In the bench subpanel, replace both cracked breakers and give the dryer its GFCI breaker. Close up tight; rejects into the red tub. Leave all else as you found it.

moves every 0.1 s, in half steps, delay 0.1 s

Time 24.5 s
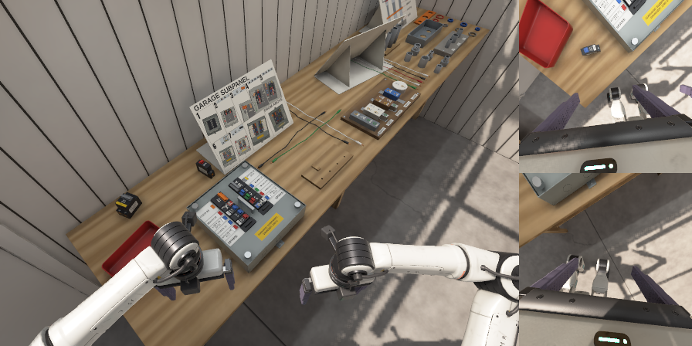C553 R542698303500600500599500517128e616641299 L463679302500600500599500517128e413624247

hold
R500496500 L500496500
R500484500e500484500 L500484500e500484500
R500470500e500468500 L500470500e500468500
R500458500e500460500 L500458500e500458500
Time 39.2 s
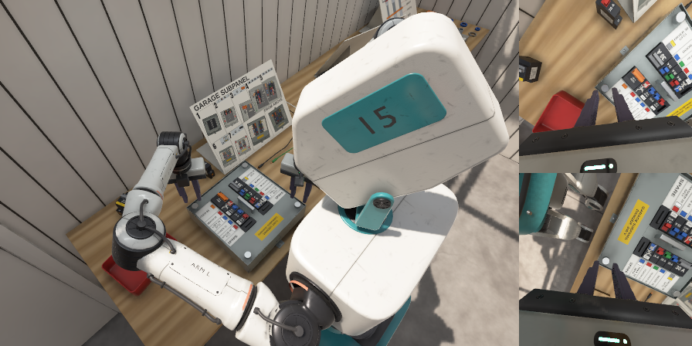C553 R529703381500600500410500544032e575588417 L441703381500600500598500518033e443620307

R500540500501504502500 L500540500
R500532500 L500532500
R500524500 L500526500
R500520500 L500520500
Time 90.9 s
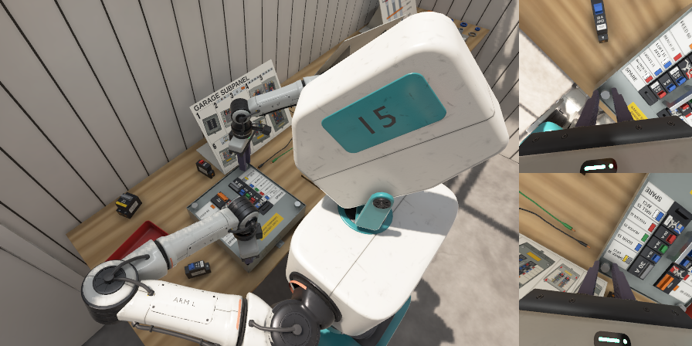C553 R483714425500600500454500411030e555626429 L487714337500600501487499599031e435626287

R500500500500618500500 L500500500500618500500
R500500500500618500500 L500500500500618500500
R500500500500618500500 L500500500498618501500e502496506
R500500500500616500500 L501500502498618501500
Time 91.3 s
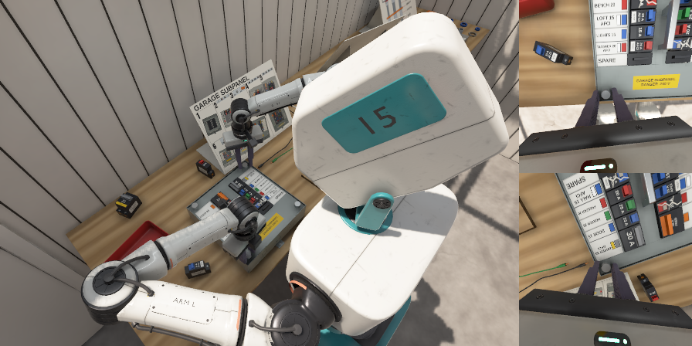C553 R483714425500600500402500481030e554623427 L487714337500600501570500572031e435627287

R500500500500616500500 L500500500500618500500
R499500498500618500500 L499502498500618500500e499498498
R500500500500618500500 L500500500500618500500
R500500500500610500500 L500500500500608500500
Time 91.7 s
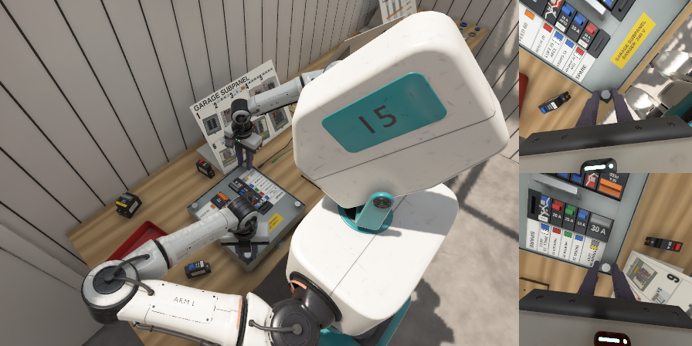C553 R483714425500600500417500555030e553619426 L487714337500600500600500502031e435626287

R502500499500568500500 L500500500500568500500
R500500500500524500500
R500500500
hold
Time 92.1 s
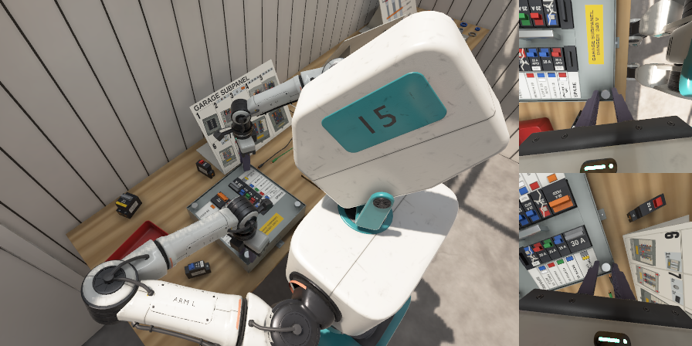C553 R483714425500600500467499594030e552617424 L487714337500600500581500442031e435626287

R500500500500498500486 L500500500500500500485
hold
hold
hold
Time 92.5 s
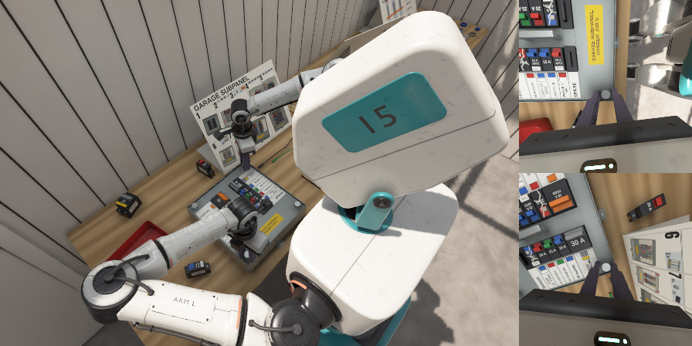C553 R483714425500600500466499594021e552617424 L488714337500600500581500442021e435626287

R501500498500492500500e497496497 L498500501501492502500
R501500498500450500494e500502500 L498500501501450502494e501494504
R501500498499406498500 L498500501500406500500
R501500498499386498500 L498500501500386500500
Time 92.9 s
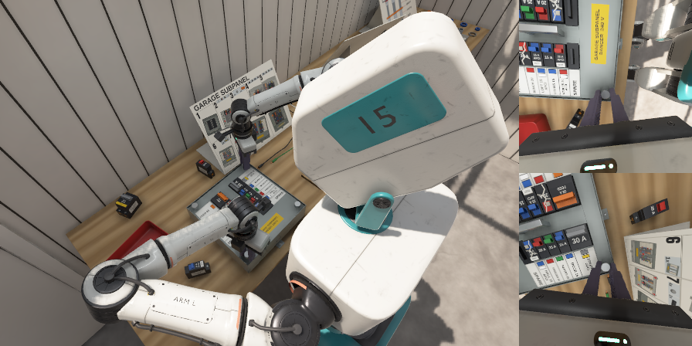C553 R483714425499600501460499591020e552617424 L488714337500600500585500448021e435626287

R501498498500382500500 L498500501500382500500e503496503
R501498498500380500500 L498500501500382500500
R501498498499380498500 L498498501501380502500
R501498498499380498500 L498498501501380502500
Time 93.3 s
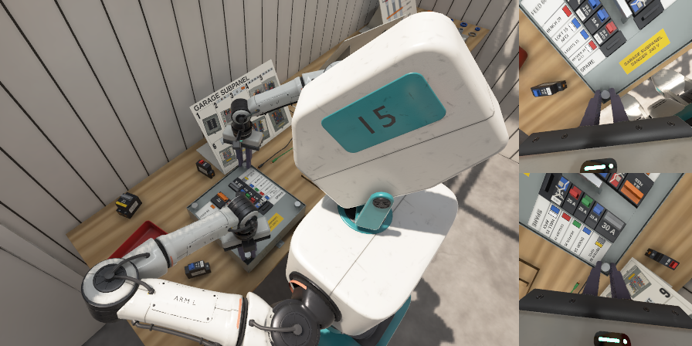C553 R482714425499600501402499519020e554621427 L488714337500600500592500540021e435626287

R503498497499380498500 L498498501500382500500e499498498
R503498497500382500500 L498498501500382500500
R503498497499382498500 L498498501501382502500
R503498497499380498500e501508504 L498498501501382502500e502496499
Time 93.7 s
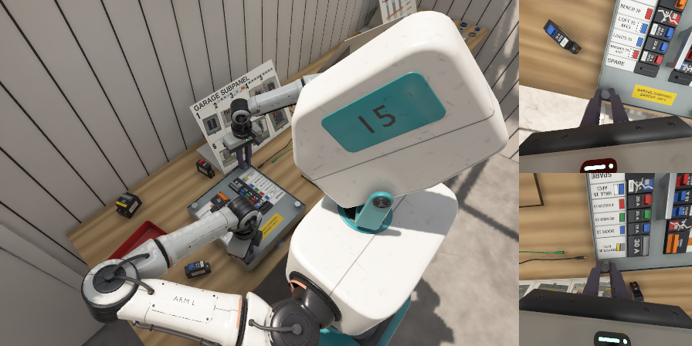C553 R482714425499600500423500436020e555625428 L488714337501600500526500597021e435626287

R503498497499380498500 L498498501501380502500
R504498499499380498500 L498498499501380502500
R504496499499380498500 L498498499501382502500e500498500
R504496499502382499500 L498496499501382502500
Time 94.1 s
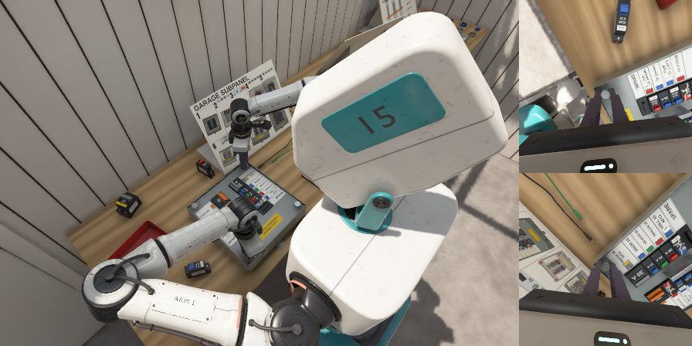C553 R482714425499600500492500400020e555627429 L488714337500600500449500586021e435626287

R504496499502382499500 L498496499501382502500
R504496499499380498500 L498496499501382502500e499496498
R504496501499380498500 L498496499501382502500
R504496501502382499500 L498496499501382502500
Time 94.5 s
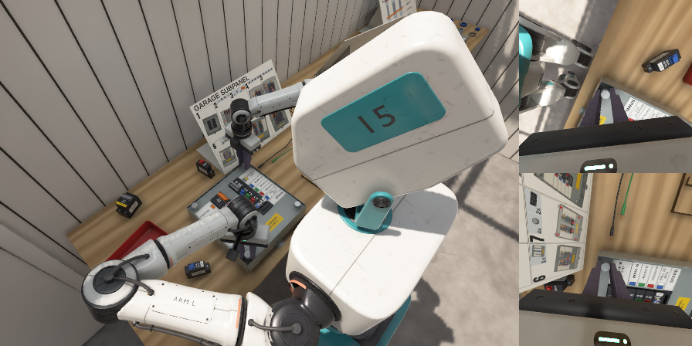C553 R482714425499600500580500440020e556630430 L488714337500600500400500503021e435626287

R504496501502382499500e500502500 L498496499501382502500e500494500
R502496501501380498500 L499496498501382502500
R502496501501380498500 L499496498500382500500
R502496499500382500500 L500496500500382500500e500496500
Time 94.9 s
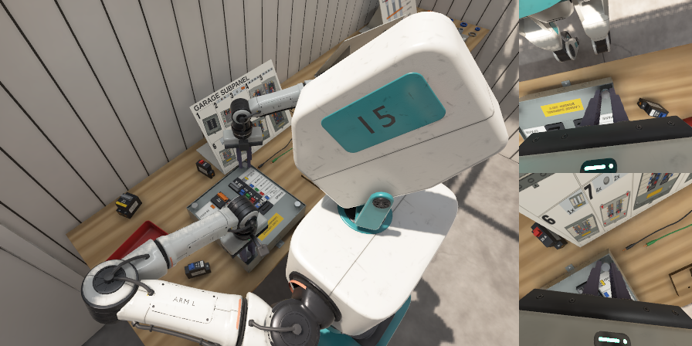C553 R482714425499600500599501514020e556631430 L488714337500600500427500432021e435626287

R502498499500382500500 L500498500500382500500
R501500502502382499500 L500498500500382500500
R500500500502390499500 L500500500500390500500e501498502
R500500500500432500500 L500500500500432500500
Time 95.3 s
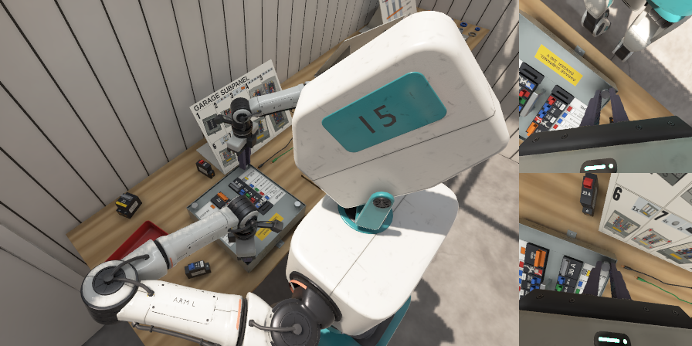C553 R483713425499600500541500591020e557633431 L487713337500600501519501402021e435626287

R500498500500476500500 L500500500500476500500
hold
hold
R500500500500500500510 L500498500500500500540
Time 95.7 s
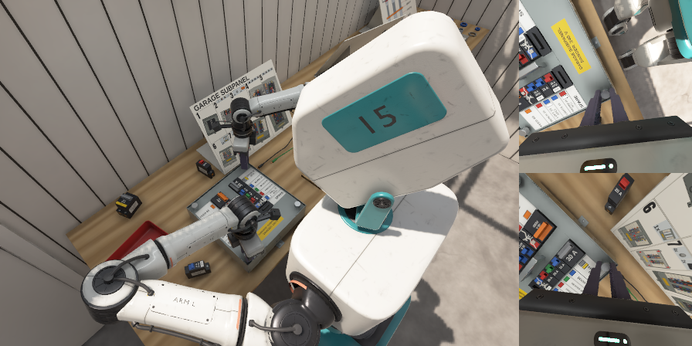C553 R483713425500600500511500599020e557634431 L487713337500600500548500412021e435626287

L500498500500500500540
L500500500500500500540
L500500500500500500540
L500500500500500500535
hold
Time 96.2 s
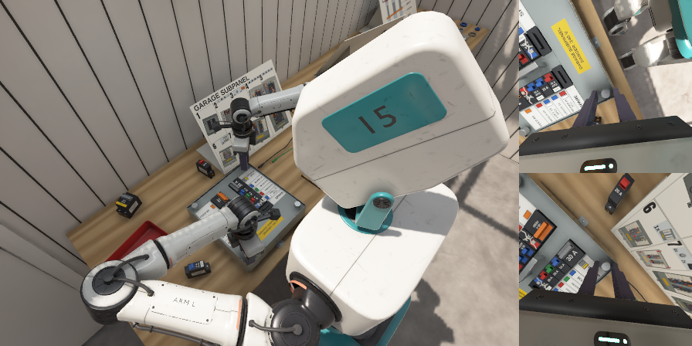C553 R483713425500600500511500599030e557634431 L487713337500600500548500412038e435626287

R500500500500502500500 L500500500500506500500
R500494500500508500500 L500496500500540500500
R500488500500516500500 L500492500500578500500
R499478498500518500500 L500488500498594501500
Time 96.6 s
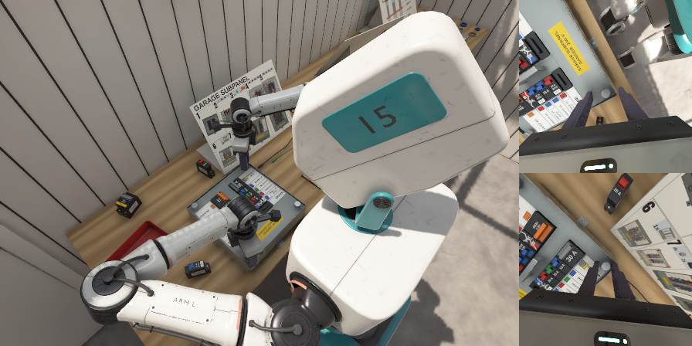C553 R483713425500600500514500599030e557633431 L487713337500600501536501407062e435626287

R500470494500518500500 L499484498498596501500e501488498
R501468483500518500500 L498480501500596500500e502484493
R504472470500520500500e499476496 L498478499500596500500e502486491
R505482453499520498500 L491476496500596500500
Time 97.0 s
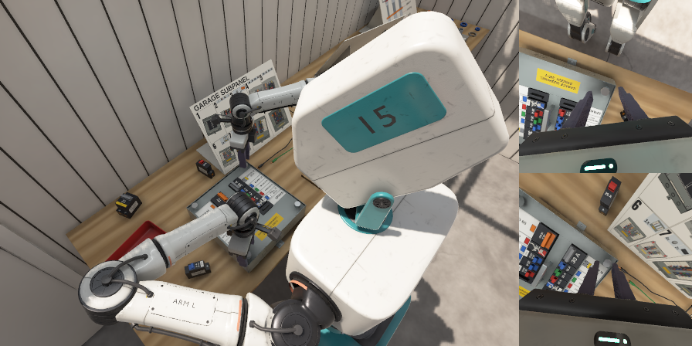C553 R483707423499600500527500596030e557630431 L487710337500600500465500406062e435624286

R506490440499518498500 L482474497500596500500
R505496430500518500500 L474476495500596500500
R505498424498518501500 L469478492500596500500
R507500421498518501500 L462480490500596500500
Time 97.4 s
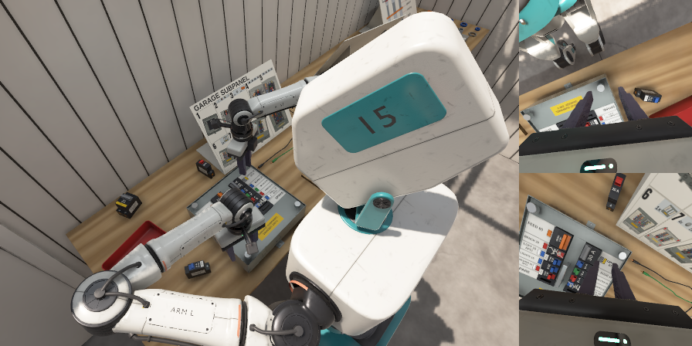C553 R484704411500600501541499591030e556627429 L484704336500600500412500453062e435623280

R505500424500518500500 L458482491498596501500e499500459
R505500424500518500500 L452484491498596501500e501500458
R506500426498518501500 L447486488500596500500e501510454
R506500434498518499500 L444486487500596500500e501514454
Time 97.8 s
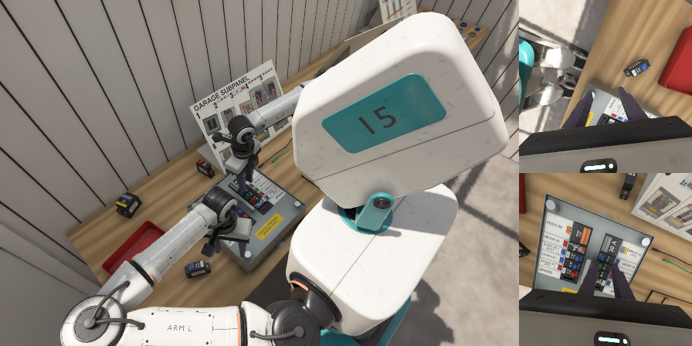C553 R485704394499600501554499584030e552625426 L474700334500600500403500524062e434624271

R505500445498518499500 L444486487501598502500e505506459
R503500460500518500500 L447488488501598502500
R503500474500518500500 L447488488498596501500
R501500489 L451488489498596501500
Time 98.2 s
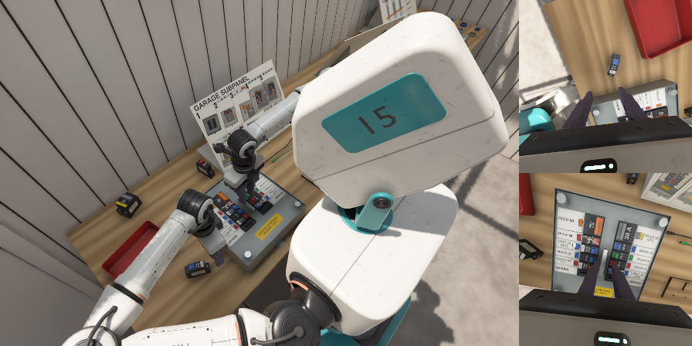C553 R486704382500600501565500576030e547623423 L462697331500600501444499583062e435627261

L460490492501596502500
L467492495501596502500
L471492494499596502500e502500493
L477494494498598501500e502498493
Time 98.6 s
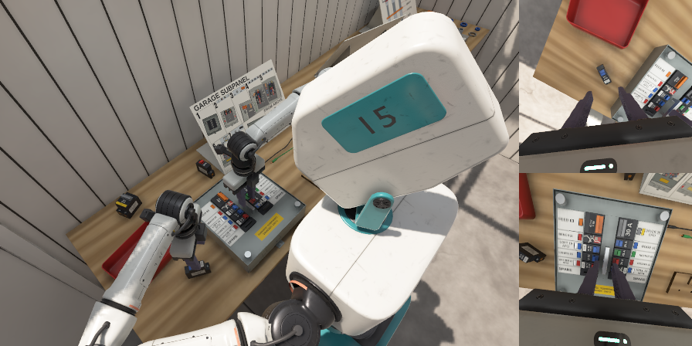C553 R486704380500600500568500573030e547623422 L454695330500600501505499600062e436629256

R500500500 L484496496500590500500e502500493
L491498498500556500500
hold
hold
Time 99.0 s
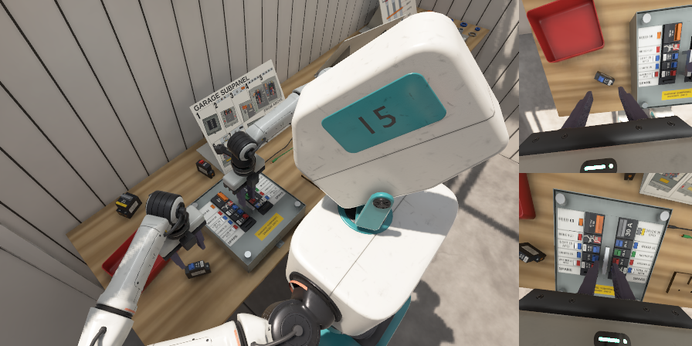C553 R486704380500600500568500573030e547623422 L449694329500600500568499573062e436629255

hold
R500502500
R500506500
R500512500
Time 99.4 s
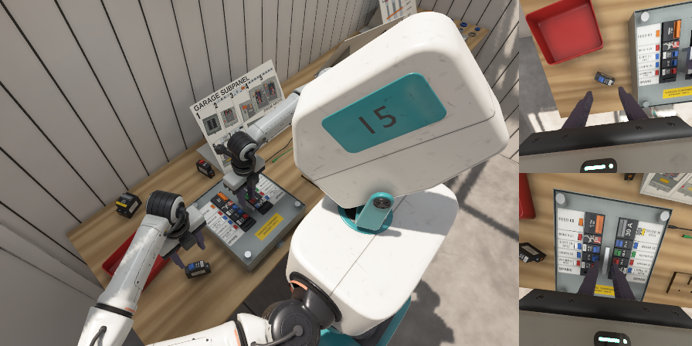C553 R486704380500600500568500573030e547623422 L449694329500600500569500573062e436629255

R500516500
R500520500
R500522500
R500518500
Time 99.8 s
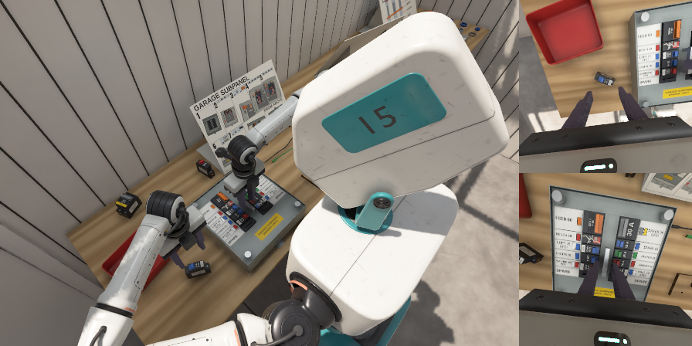C553 R486708380500600500568500573030e546625423 L449694329500600500568500573062e436629255

R500516500
R500512500
R500508500500502500500
hold
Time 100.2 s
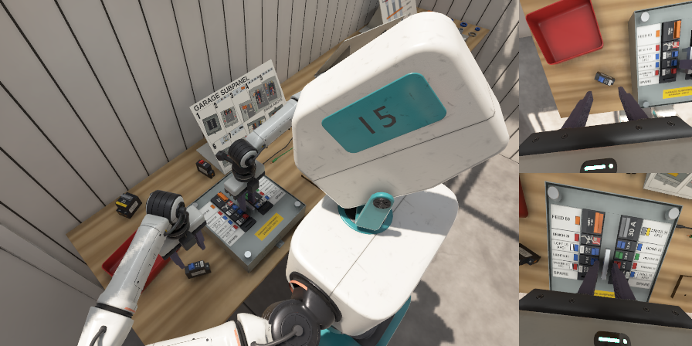C553 R486711380500600500568500573030e546627423 L449694329500600500568500573062e436629255

hold
hold
R500500500500500500470
hold
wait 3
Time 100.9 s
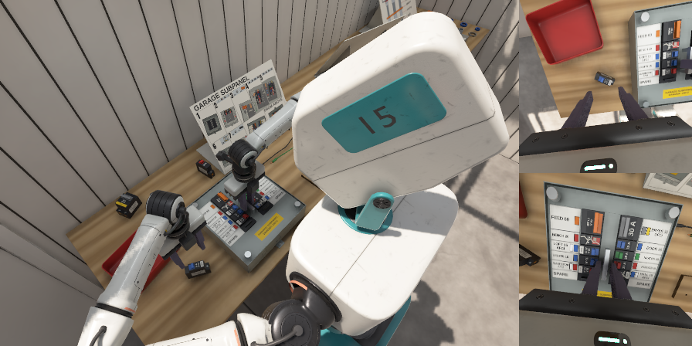C553 R486712380500600500569500573012e546627423 L449694329500600500568500573062e436629255

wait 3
R500498500
R500496500
R500492500
R500488500e501484498
R500482500e501484498
R498480499
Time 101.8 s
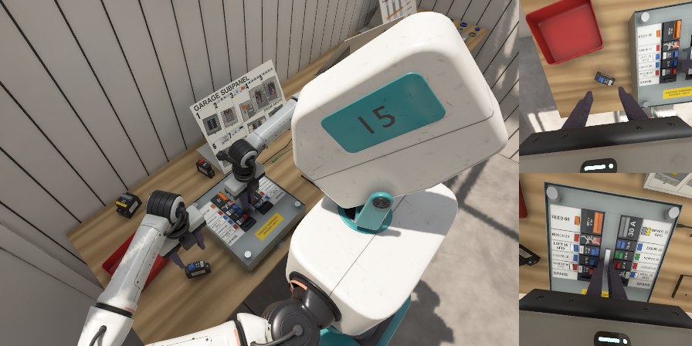C553 R486711380500600500569500573012e546626422 L449694329500600500568500573062e436629255

R498484499
R500486500
hold
R500492500
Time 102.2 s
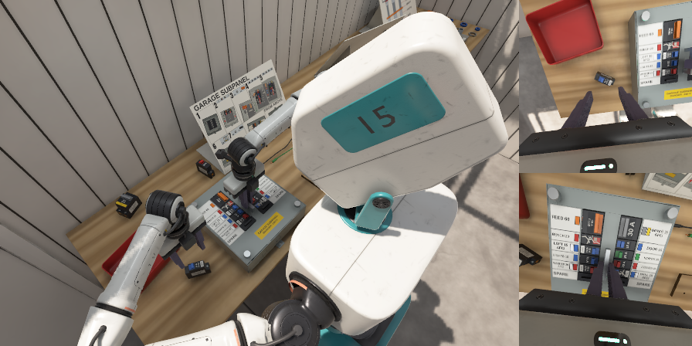C553 R486709380500600500569500573012e546625422 L449694329500600500568500573062e436629255

R499486498
hold
R500490500
hold
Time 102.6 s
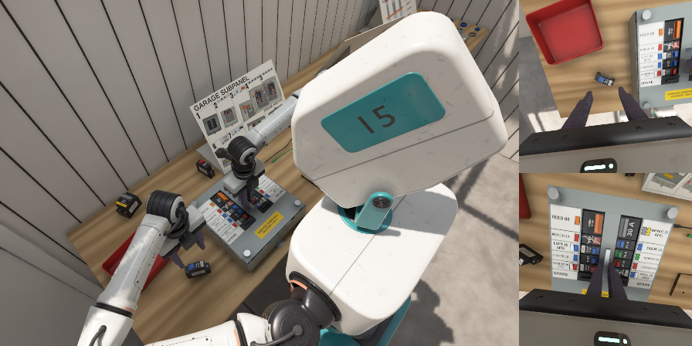C553 R486708380500600500569500573012e546625422 L449694329500600500568500573062e436629255

hold
hold
R499486498
R500476500
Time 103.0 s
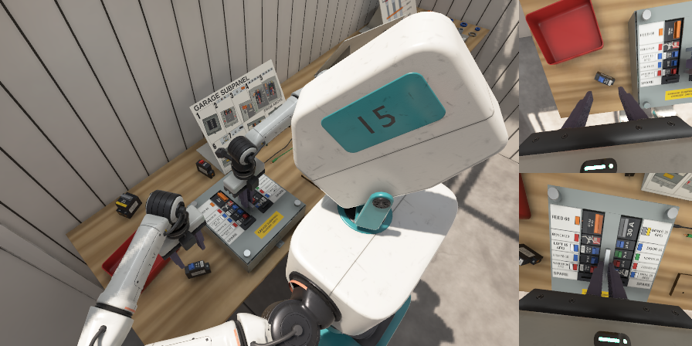C553 R486708380500600500569500573012e546625422 L449694329500600500568500573062e436629255

R502462499
R505454503
R515450510
R531452522 L502500501
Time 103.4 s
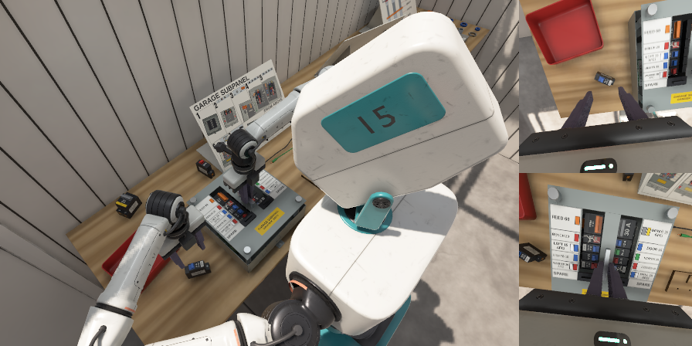C553 R487701381500600500569500573012e547622422 L449694329500600500568500573062e436629255

R552460537 L511502509
R569470551500500500500 L521506521
R584478561e593492542 L536510540
R589482566e605492539 L549514557
